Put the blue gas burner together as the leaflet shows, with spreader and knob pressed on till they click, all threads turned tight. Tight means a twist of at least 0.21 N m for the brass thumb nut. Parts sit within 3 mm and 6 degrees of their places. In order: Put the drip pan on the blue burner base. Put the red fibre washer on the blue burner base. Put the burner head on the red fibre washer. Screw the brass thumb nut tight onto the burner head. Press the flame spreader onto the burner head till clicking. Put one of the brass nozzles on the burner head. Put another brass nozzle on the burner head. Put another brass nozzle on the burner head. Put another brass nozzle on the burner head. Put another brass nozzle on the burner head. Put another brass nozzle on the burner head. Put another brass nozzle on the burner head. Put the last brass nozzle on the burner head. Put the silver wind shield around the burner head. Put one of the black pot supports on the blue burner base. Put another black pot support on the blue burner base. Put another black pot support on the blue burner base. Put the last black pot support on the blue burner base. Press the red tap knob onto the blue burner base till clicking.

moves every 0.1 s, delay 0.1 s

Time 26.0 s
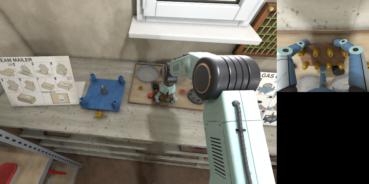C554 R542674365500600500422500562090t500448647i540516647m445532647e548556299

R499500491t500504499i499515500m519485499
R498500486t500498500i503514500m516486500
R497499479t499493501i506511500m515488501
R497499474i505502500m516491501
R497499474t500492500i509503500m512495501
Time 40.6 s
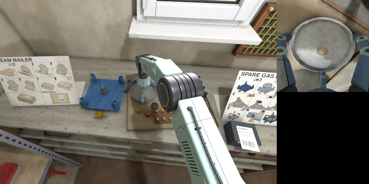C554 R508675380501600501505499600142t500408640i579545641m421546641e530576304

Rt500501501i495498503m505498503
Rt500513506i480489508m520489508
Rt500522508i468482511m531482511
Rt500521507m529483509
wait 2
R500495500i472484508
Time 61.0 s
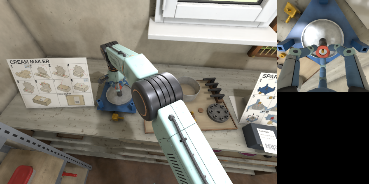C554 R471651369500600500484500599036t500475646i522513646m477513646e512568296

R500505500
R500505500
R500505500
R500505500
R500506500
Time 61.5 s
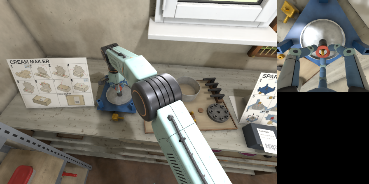C554 R471654369500600500484500599036t500475646i522513646m477513646e511570296

R500506500
R500505500i491493496m511494496
R500505500
R500505500
R500505500
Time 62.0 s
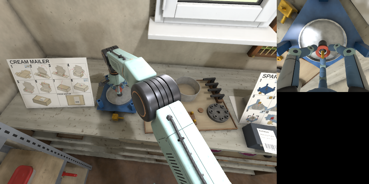C554 R471657369500600500484500599036t500474646i523512646m477513646e511571296

R500505500
R500505500
R500505500
R500505500
R500506500
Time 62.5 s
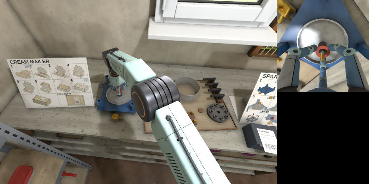C554 R471660370500600500484500599036t500474646i523512646m477513646e511572297

R500505500
R500505500
R500504500
hold
Rt500509497i489495496m509493496
hold
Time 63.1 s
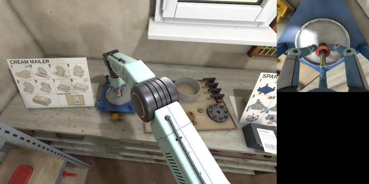C554 R471662370500600500484500599036t500474646i523512646m478513646e511574297

hold
Rt500504498i495497498m505497498
Rt500499500i500499500m501500500
Rt500498500i502501500m499501500
Rt500496500i504502500m497502500
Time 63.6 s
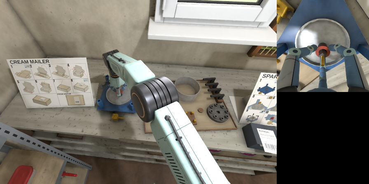C554 R471662370500600500484500599038t500473646i523513646m477513646e511574297

Rt500494500i505503500m495503500
Ri505503500m495503500
Ri503502500m497502500
hold
R500496500
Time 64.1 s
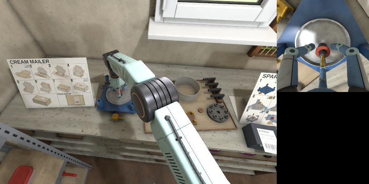C554 R471662370500600500484500599050t500467646i529516646m471516647e511574297

R500488500
R501477500
R503466499
R514459497t500488500i510507500m489506500
R531458494t500476500i521513500m479512500
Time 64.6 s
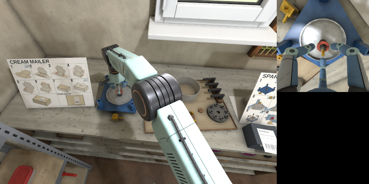C554 R472652369500600501484500599050t500467646i529516646m471517647e512568296

R546465491500499500500t500466500i530518500m470517500
R557477489t500470500i528516500m472516500
R562489488t500480499
R564496487499499499500i509505499
R563500487t500497500
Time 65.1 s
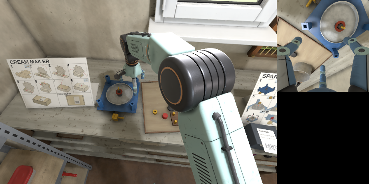C554 R497637364500600501483499599127t500428647i562536647m438536647e527544289

R564502487
R563502487499499500500
R563502487
R564503487500499499500
R563503487
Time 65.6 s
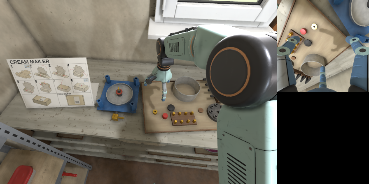C554 R532638356500600500481500598133t500425647i565537647m436537647e545533282

R564502487
R564502487
R563503487499499500500
R564503487
R563503487500499499500
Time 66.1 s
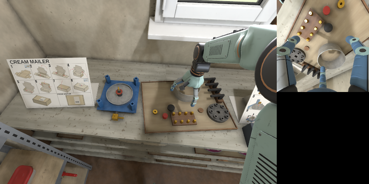C554 R567640348500600500480500598133t500425647i565537647m436537647e560529277

R564504487
R563507487500499499500
R563513487
R557523488
R549532490500499499500
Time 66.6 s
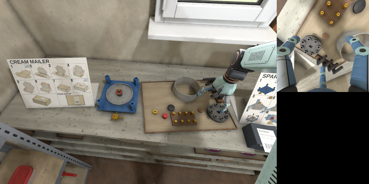C554 R602643341500600500478500598133t500425647i565537647m436537647e575531276

R535537492
R521538495
R509531498
R503523500
R500513500
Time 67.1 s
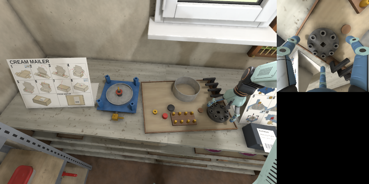C554 R619662337500600500477500597133t500425647i565537647m436537647e586542281

R499505500
hold
R500500500
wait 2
R499503501
R499507502
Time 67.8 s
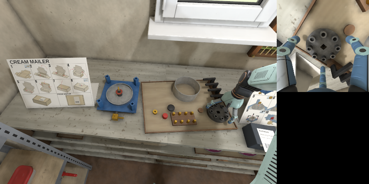C554 R619665337500600500478500597133t500425647i565537647m436537647e587544283

R499512502
R499515501
R500515500
R500511500t500502500i499500500
R500508500t500510502i488493503m511494503
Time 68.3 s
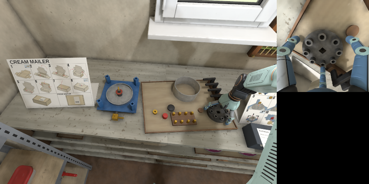C554 R618672338500600500477500597133t500425647i565537647m436537647e588549285

R500505500t500503500i498499500m502499500
Rt500510501i485491503m513492502
Rt500521501i467481502m528484500
Rt500537498i448470494m547473493
Rt500540496i450471489m551470489
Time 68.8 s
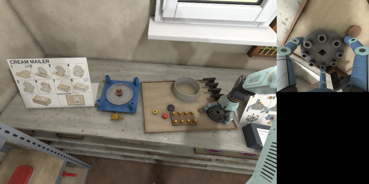C554 R618673338499600501478499597115t500434648i557532648m444533648e589549285

Rt500540496m550470489
Ri451472490
Rm550469489
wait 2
R499494500
R497486500
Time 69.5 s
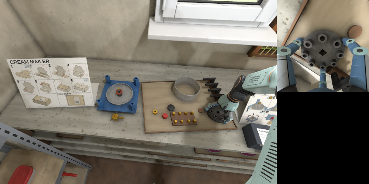C554 R618673338500600500477500597113t500435648i555532648m444533648e588549285

R489474501
R477465499
R461463499500501500500
R448469499
R441474501500501500500
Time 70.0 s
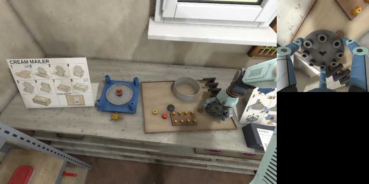C554 R608660338500600500478500598113t500435648i555532648m444532648e581539281

R438478503
R437481506500501501500
R437484508499501501500i452471490m550468489
R437486510499501501500
R436487511500502501500
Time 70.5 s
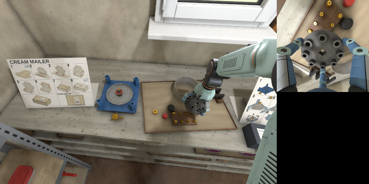C554 R572649340501600500480500598113t500435648i555532648m444532648e561529277

R436488512
R438489512500501500500
R437490513
R437491513500501501500
R438492513500501501500
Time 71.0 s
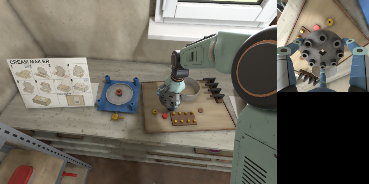C554 R540644347501600500483500598113t500435648i555532648m444532648e548529279

R437492514500501501500i453470490m550468489
R437493515500501501500
R438494516501501501500
R439495519501501501500
R439496521500501500500
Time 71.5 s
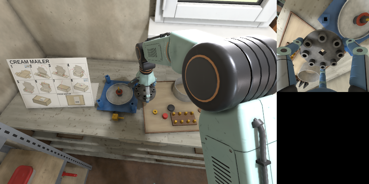C554 R506641355501600500485500599113t500435648i555532648m444532649e532537284

R443499521500501500500
R448501521
R458505518501501501500
R468509515
R481511509
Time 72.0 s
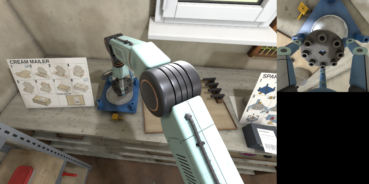C554 R477641367501600500487501599113t500435648i555532648m444532649e516558293

R493511504
R499505501
hold
hold
hold
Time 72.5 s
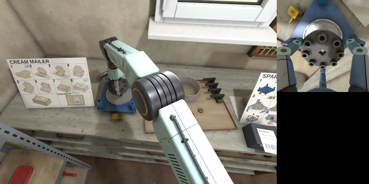C554 R471646369501600500487500599113t500435648i555532648m444532649e512566295

hold
R501499500
R500500501i454471490m549467488
R500502501
R500503500
R501503499
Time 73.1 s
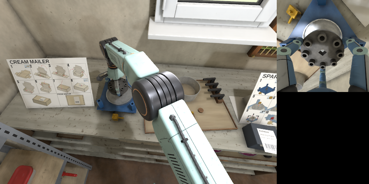C554 R471647370500600500487500599113t500435648i555531648m444531648e512567295

R500503500
R500503500
R500503500
R500503500t499541496i455471491
R500503500
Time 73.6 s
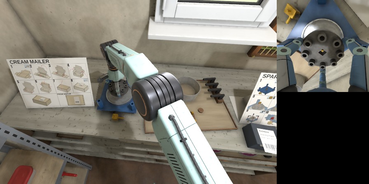C554 R472650370501600500487500599113t500435648i555531648m444531648e512569296

R500503499
R501503499
R501503500
R500503500
R500504500
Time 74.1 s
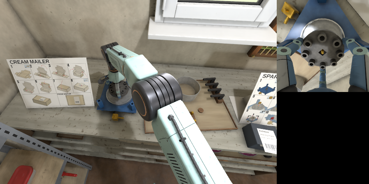C554 R472653370501600500487500599113t500435648i555531648m444531648e512570296

R500504500
R500503500500499500500
R500503500500498500500
R500503500500498500500
R500503500500498500500
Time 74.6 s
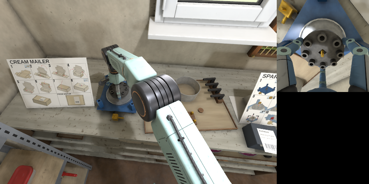C554 R471656370501600500486500599113t500435648i555531648m444531649e511571296

R500503500t499541495i456471491m550467488
R501504500
R501503500
R500498500
hold
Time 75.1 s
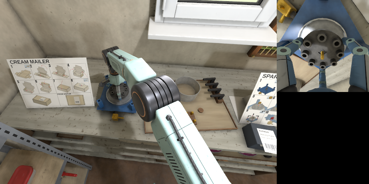C554 R471658370500600500484500599113t500434648i556531648m444531649e511572297

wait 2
Rt499542496i456473492
hold
R500500500t499535499i462476495m543471492
Rt499515501i484490501m519487501
R501500499t500499500i501500500m499500500
Rt500498499i502501500m498501500
Rt500496500i504502501m496502501
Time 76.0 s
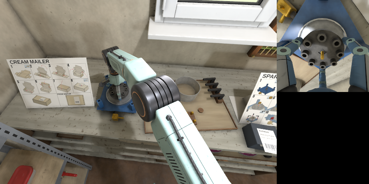C554 R472658370500600500484500599117t500432647i558532648m443532649e511572297

R500500500t500492500i506504500m493504500
Rt500494500i507505499m493505499
Rt500497499i502503498m497502498
Rt500501499m500500498
R500497500m501500499
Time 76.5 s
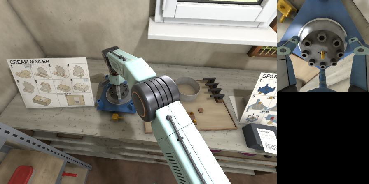C554 R472658370501600500484500599131t500426647i563536647m437536648e511572297

R500493500t500501500m500500499
R500487500
R500482500
R505479498500495500500
R512478494500489500500t500504500i498499500m503499500
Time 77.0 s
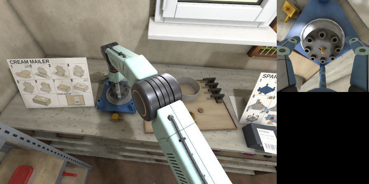C554 R472651370500600500483500599130t500427647i563536647m437536647e512570296

R520482490500483500500t500512500i490494500m510494500
R524489487500479500500m510494500
R525495487500476500500t500509500i490494500m510494500
R524498488499475500500t500505500i490494500m510494500
R524499488499475500500t500504500i490494500m510494500
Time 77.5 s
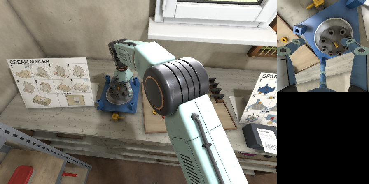C554 R485645363500600500444500583102t500440647i551529647m449529647e520551291

R523500488500476500500t500505500i490494500m510494500
R523501488500476499500t500507500i490494500m510494500
R522501489500476499500t500508500i490494500m510494500
R521501489499475500500t500509500i490494500m511494500
R521502489499475500500t500508500i489494500m511494500
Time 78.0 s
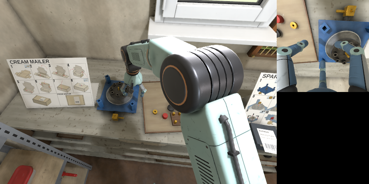C554 R496645357500600501415500553076t500448647i537521647m463521647e526543287

R521503489500475500500t500511500i489494500m511494500
R521503489500475500500t500512500i495497500m505497500
R521503489500475499500t500512500i495497500m505497500
R521504489500475499500t500512500
R521506489500476500500t500506498i489494497m510494497
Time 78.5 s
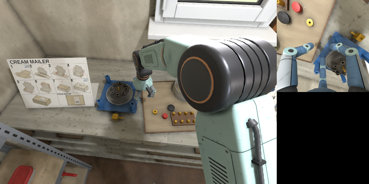C554 R507647350500600500400500507048t500465647i526515647m474515647e532537284

R521507489500476500500t500503500i498499500m501499500
R521509489499475500500t500508497i490494496m510495496
R521511489499475500500t500519493i480489489m520489489
R520515490500475500500t500501501i504502501m497502501
R518518490500476499500
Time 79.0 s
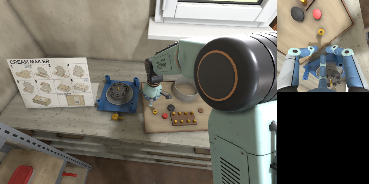C554 R519652344499600500408499461013t500481642i510506641m490506641e538533282

R515521492500476499500
R512523494500478500500i507504502
R508522496500483500500t500499500
R504520498500489500500
R501515499500494500500
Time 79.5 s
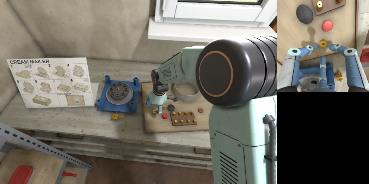C554 R525665341500600500431500428039t500472647i524514647m477514646e540537286

R500509500
R500505500
hold
hold
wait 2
R501504498
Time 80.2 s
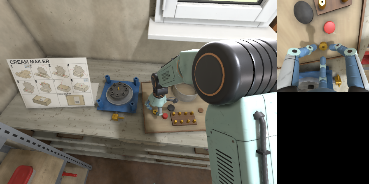C554 R526667341500600500432500427040t500472647i524514647m476514647e540539287

R501509497501500500500
R501513498
R500514500
R500511500t500504499i495497499m505497499
R500507500t500503500i498499500m502499500
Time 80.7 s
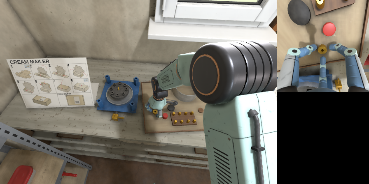C554 R526673340500600500432500427040t500472647i524514647m476514647e539542290

Rt500504499i495497498m505497498
Rt500499500i500501500m499500500
R500500500t500504501i497498501m503498501
Rt500503501i498499501m502499501
Rt500504501i497498501m503498501
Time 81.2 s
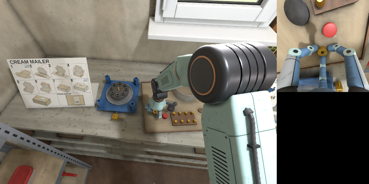C554 R526674340500600500432500427032t500475646i521512646m480512646e539543290

Rt500506500i495497500m505497500
Rt500506500
Rt500501500i495497500m501500500
Rt500504498i496498498m504497498
Rt500508496i491495495m510494495
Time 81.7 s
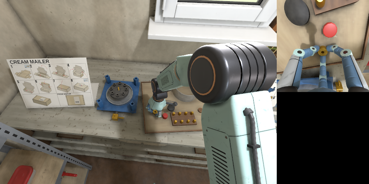C554 R526674340500600500432500427024t500480648i517510648m482510647e539542290

Rt500510495i490494494m512493494
hold
Rt500509496
R500500500
Rm510493495
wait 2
R500493500
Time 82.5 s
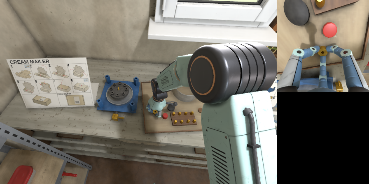C554 R526674340500600500432500427022t500481647i516510646m483510647e539543290

R498485501500499500500
R492475504500494500500
R484468509500489500500
R471465516500484500500i491493495m511492494
R459465521500479500500t500510496i490492494m512491493
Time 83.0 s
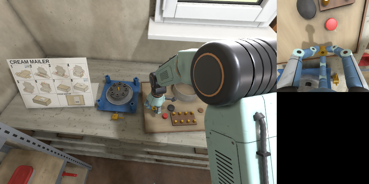C554 R522664342500600501439500421022t500481647i516510646m483510647e538538286

R452469525499477500500t500511495i488492493m514491492
R450475527499476500500t500512495i488491493m514491492
R447478528500475500500
R447481528500476500500
R449484527500477501500
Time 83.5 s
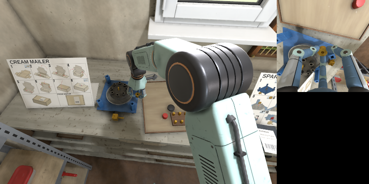C554 R497648356501600500478500403021t500481647i516509646m484509646e527543287

R453488525501480501500
R460493522501485501500
R469500517501490501500
R482506510501494501500
R493509504
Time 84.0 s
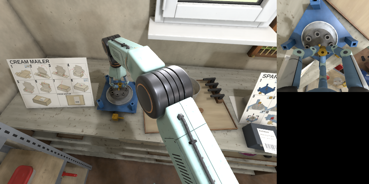C554 R474643368500600499511499401021t500481647i516509646m484509646e514563294

R499507501
R500502501
hold
Rm513490493
hold
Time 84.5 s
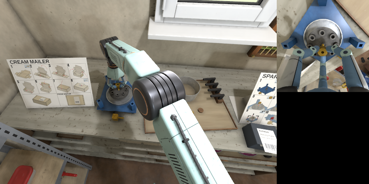C554 R472646369500600500513500401021t500481647i516509646m484509646e512566295

hold
hold
R501502499
R501504499
R500504500
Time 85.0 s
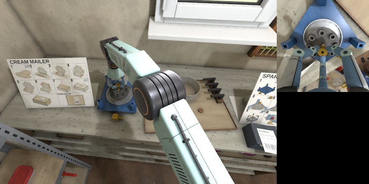C554 R472646369500600500513500401021t500481647i516509646m484509646e512566295

R500505500
R500505500
R500505500
R500505500
R500506500
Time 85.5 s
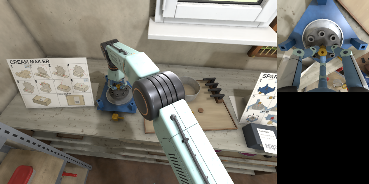C554 R472649369500600500513500401021t500481647i516509646m484509646e512567295

R500506500
R500505500
R500504500t500509496i493494496m509493495
R500505500
R500505500
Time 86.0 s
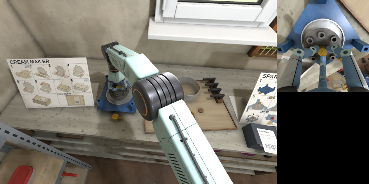C554 R472652369500600500513500401022t500481647i516509646m484509646e512568296

R500504500t500510496
hold
Rt500511495i490492495m511491494
Rt500512495i489491494m512490494
Rt500513495i488491494m513490493
R501501500499512499500t500519491i481487488m520486487
R501501500499534499500t500524487i475483482m527482481
